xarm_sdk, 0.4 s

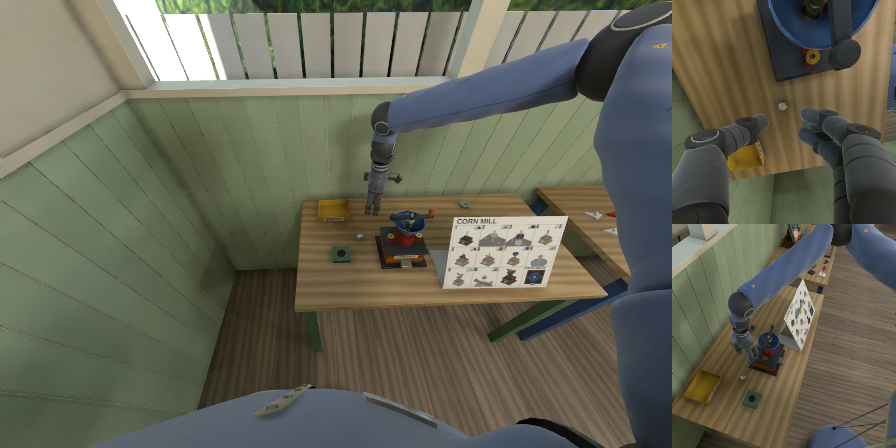R 820 -71 989, 1 1 -100, -99 13 -1, 40, tips 0 -32 177, 15 31 178, -15 31 178. Base. Camera 138 5 1614, 67 8 -74, 11 -99 0
arm.set_servo_cartesian([820.3, -70.7, 988.6, -179.7, 0.5, -97.5])
arm.set_gripper_position(224)
arm.move_thumb(0.0, -32.0, 176.7)
arm.move_index(15.2, 30.7, 178.1)
arm.move_middle(-15.2, 30.6, 178.2)
base.move(0.0, 0.0, 0.0)

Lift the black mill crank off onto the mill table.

arm.set_servo_cartesian([795.4, -146.4, 1055.8, -180.2, 0.3, -87.3])
arm.set_gripper_position(222)
arm.move_thumb(0.0, -31.8, 177.3)
arm.move_index(15.2, 30.3, 177.4)
arm.move_middle(-15.2, 30.2, 177.5)
base.move(0.0, 0.1, 0.0)
